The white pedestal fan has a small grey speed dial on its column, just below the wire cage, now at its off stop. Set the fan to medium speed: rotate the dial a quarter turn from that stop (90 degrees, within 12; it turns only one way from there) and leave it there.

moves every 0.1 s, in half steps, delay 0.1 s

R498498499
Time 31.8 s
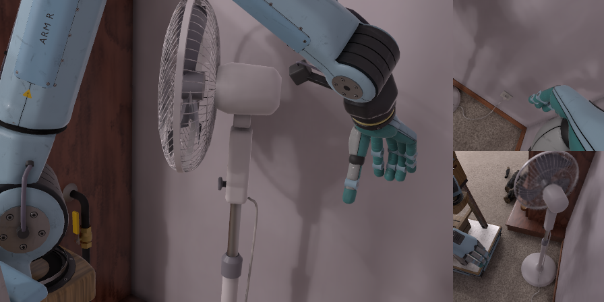C522 R560604478500600500559500581096t515488623i521606624m504606625r487607622l472604602e463507462

Rm500498500
Ri498500500m500481499r500489501l500498501
Ri496500500m500456485r500458494l502476507
R498498501i495500500m502444462r502436467l506446496
Rm502457456r503448447l507438468
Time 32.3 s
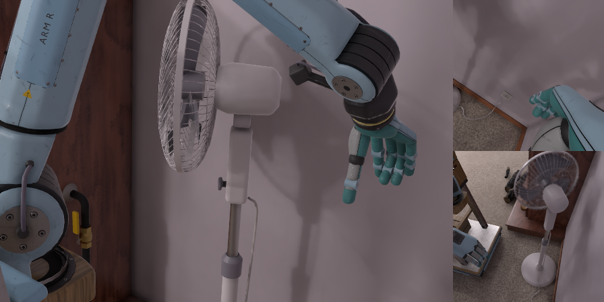C522 R560604478500600500559500581081t515488623i518606624m504563611r488565615l474579609e463507462

Ri498500500m502481468r502476454l504461454
Rm501495486r501496475l502487462
Rm500499493r500500493l500501484
Ri499500500m500500495r500500497l501500495
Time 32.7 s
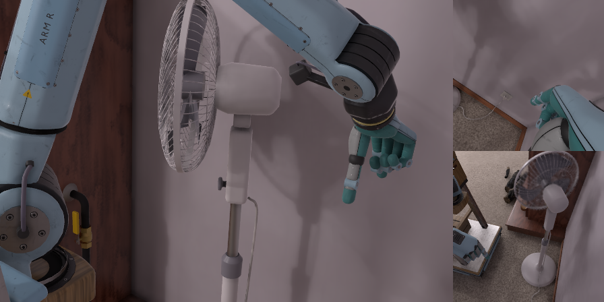C522 R560604478500600500559500581072t515488623i516605624m506543578r490540568l478539562e463507462

R498504507495498497500t500503501i499496501l501500497
R495516518486494496500t500507501i500493501r500500499
R492534529476490490500t500510501i500490501l500500499
R489548534467486486500t500511500i500490500
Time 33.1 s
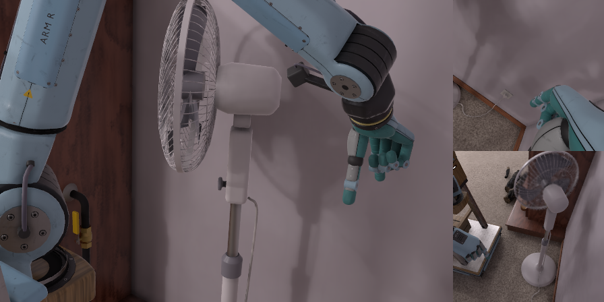C522 R559606481502600493557504582061t515494624i515598625m506544574r490540566l479539560e463507463

R489558534462482482500t500510500i500490500
R486562533459480480500t500511500i500490500
R484568533461480478500t500511500i500489500
R479574537462480477500t500512500i500489500
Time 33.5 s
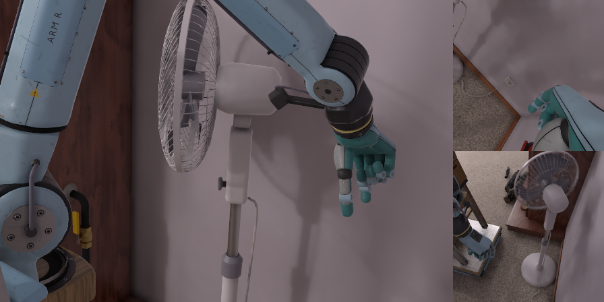C522 R558617486514595472549518585042t515507624i515585625m506544574r490540566l479539560e463507468

R472580541464478477500t500505500i500495500
R464586548464476477500t500503500i500496500
R454590552466476474500t500503500
R444594559466474474500
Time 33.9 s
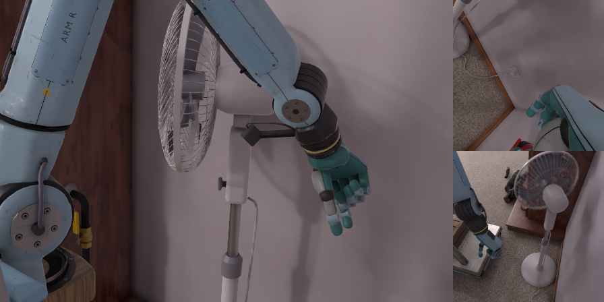C522 R554632493532584455540531586032t515514624i515578625m506544574r490540566l479539560e465509476

R434594562468474474500i500496500e530524562
R425592565470472473500t500512498i501486498m500500498r500500498l500501498e532530570
R418586563472472473500t500502500i500498500m501500500r500500499l501500500e530536579
R414578564473470472500t500499500i500504500m500500501e523542595
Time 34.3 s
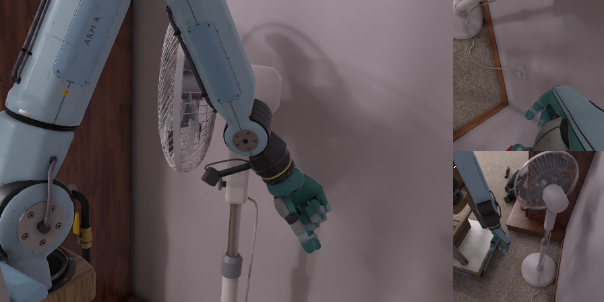C522 R543648504551568448532541585019t515522623i516569624m506544573r490540565l478539559e471514488

R412568562477468469500i499508501m500500501r500500501l500500501e513548606
R413558562479468469500
R417548561481468468500
R422542561481468470500
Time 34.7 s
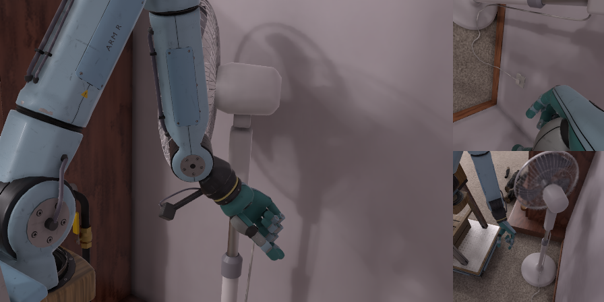C522 R529658515572550451524548584028t515517624i515577625m506544574r490540566l478539560e472523506

R426536562483468469500
R429530564483468467500
R431524565485466467500e443574609
R433520566486466466500
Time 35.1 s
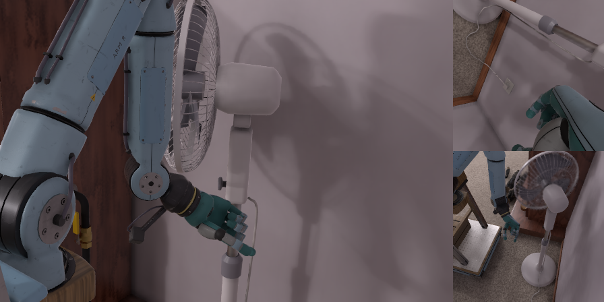C522 R517663526587530462517553583028t515517624i515577625m506544574r490540566l478539560e466535526

R436518574488466466500e415576598
R438518582490466465500e409580590
R439518592490466465500
R441518600490466465500
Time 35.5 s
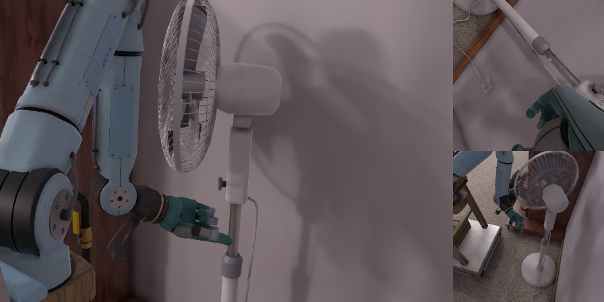C522 R507666541597510480511556582028t515517624i515577625m506544574r490540566l478539560e452548541

R443516609492468465500
R448514618492468465500
R456508625494470464500
R465500626495472466500
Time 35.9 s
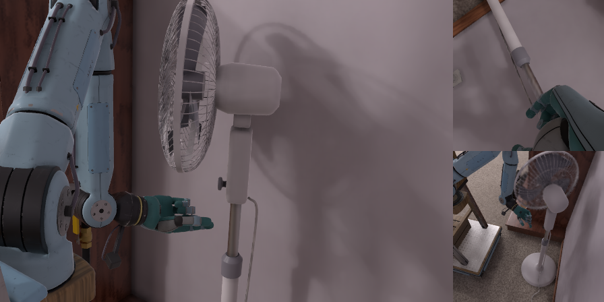C522 R499668562599489499508558581028t515517624i515577625m506544574r490540566l478539560e439560550

R475492619495474468500
R485484608496476472500
R493480587498480478500
R500480566497484482500
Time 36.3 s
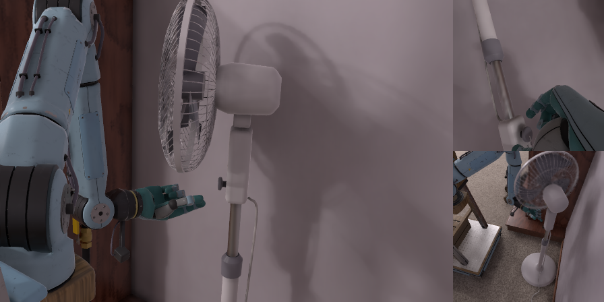C522 R495665582595472513507559581028t515517624i515577625m506544574r490540566l478539560e432566553

R501484541499490488500
R500490521
hold
hold
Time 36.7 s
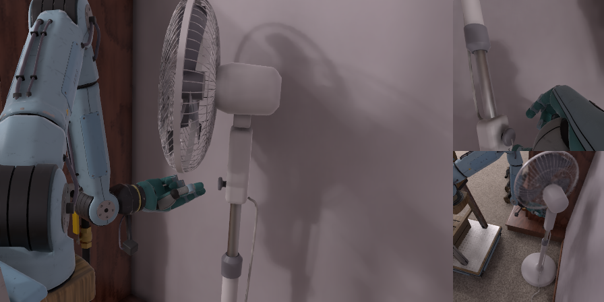C522 R495663588593467517506559580028t515517624i515577625m506544574r490540566l478539560e430567554

hold
hold
hold
R501496498
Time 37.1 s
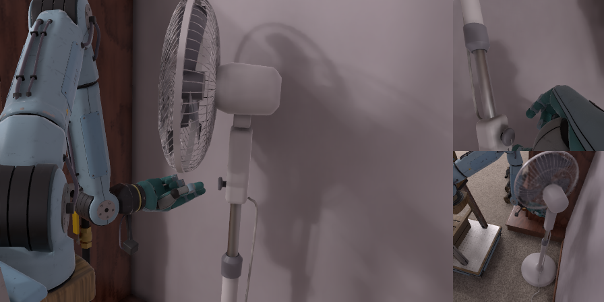C522 R495663588593467517506559581028t515517624i515577625m506544574r490540566l478539560e430567554

R501494496
hold
hold
hold
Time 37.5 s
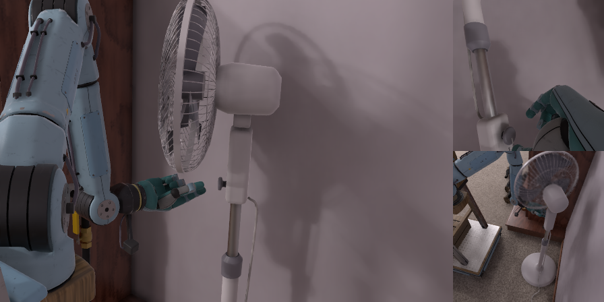C522 R495663587593467517506559581028t515517624i515577625m506544574r490540566l478539560e431567554

R514494498487496497500
R531488498475492492500
R543484496466490491500
R545484498464488491500
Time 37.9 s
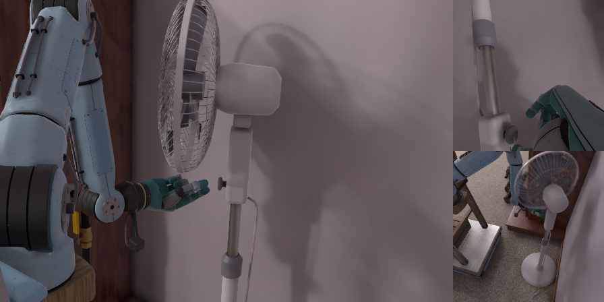C522 R499662588591466524506568573028t515517624i515577625m506544574r490540566l478539560e432564553

R539486497471490494500
R531490498480494495500t500502500i500498500
R520492498489498497500t500505500i500495500
R512494499
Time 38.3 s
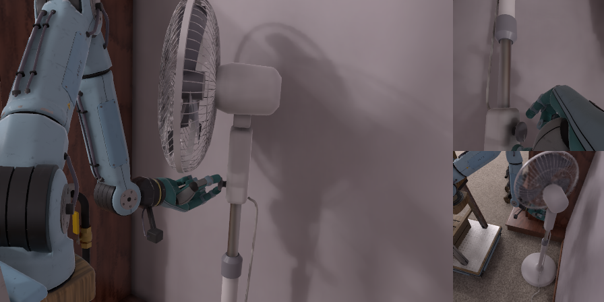C522 R505660588589468533505577563026t515519624i515575625m506544574r490540566l478539560e435561551

R508496498t500504500i500495500
Rt500504500i500495500
Ri500495500
Rt500503500i500495500
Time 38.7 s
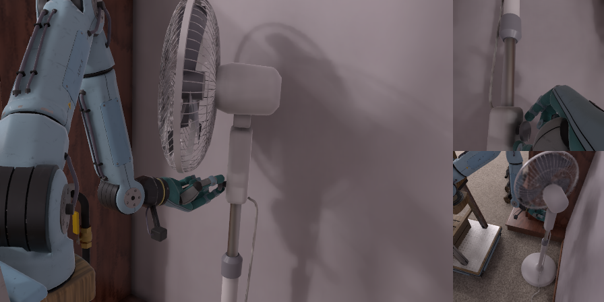C522 R506660588589468533505578563018t515524624i515569625m506543574r490540566l478539560e435561551

R499498498t500503500i500495500
Rt500499500i500495500
Ri500497500
Rt500506499i501494498r500500499l501500499
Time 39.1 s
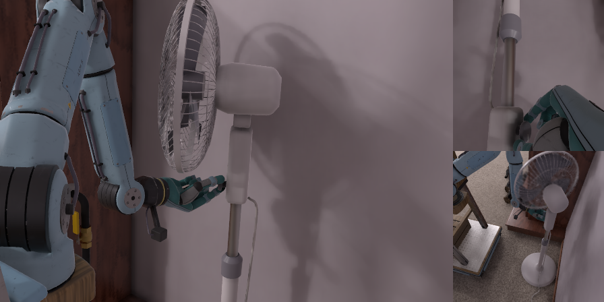C522 R506660588589468533505578563017t515523624i515566626m506543574r490540566l478539560e436561551

Rt501512498i502489497m500500497r500500497l501500497
R499496498502498499500t500508499i501493498
R500498500512498499500t501508499i501492498m500500497r500500497
R500500500524498497500m500500497r500500497l501500498
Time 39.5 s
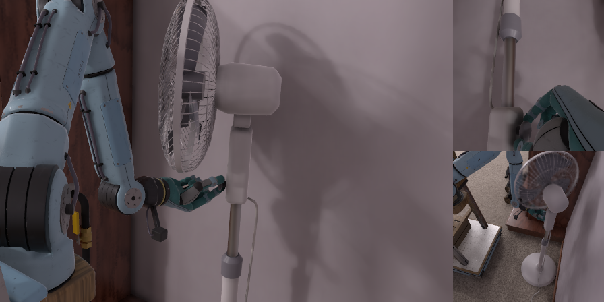C522 R506660588589467533505577564014t515525624i516565625m506544571r490540563l479539557e436561551

R501500502536498496500m500500497l501501498
R501500502544498494500t501508498m500500497r500500497l501501498
R501500502548498493500t502510498i501491498m500500497r500500497l500500498
R499502502550498492500t502511497i501490497m500500497l500500498
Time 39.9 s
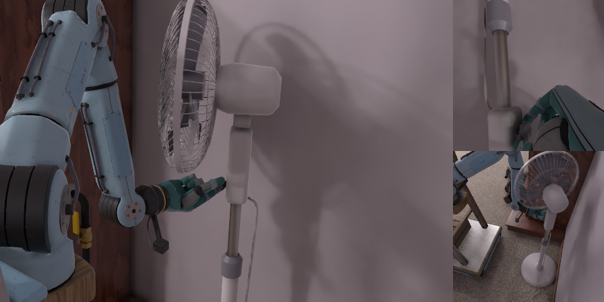C522 R506660588587458524506559580014t515525624i516565625m506544568r490540560l479540554e437570555

R499502502550498492500m500500497r500501497l500500498
R499502502550498492500t501509498i501492498m500500497l500501498
R499502502547498491500t501510498i501491498e481576522
R499502502547498491500t501512497i501489497m500501498r500501499l500501499e458582520
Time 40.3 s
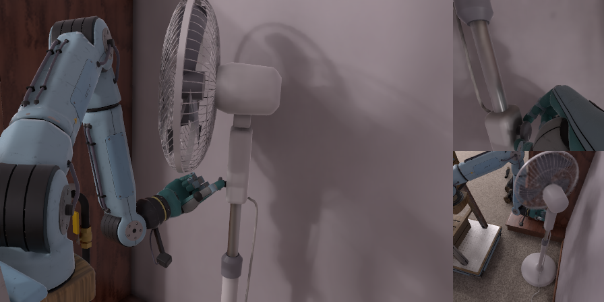C522 R507660588585448511508533594014t515526624i516564625m507544564r490541557l479541552e438582559

R499500502547498491500t502514497i501487496l500501499e438586517
R499500502550498492500t503516496i502485495r499501499e435586512
R499500502550500492500t503516496r499501499
R499500504550500492500i503484495r499502499e437582503
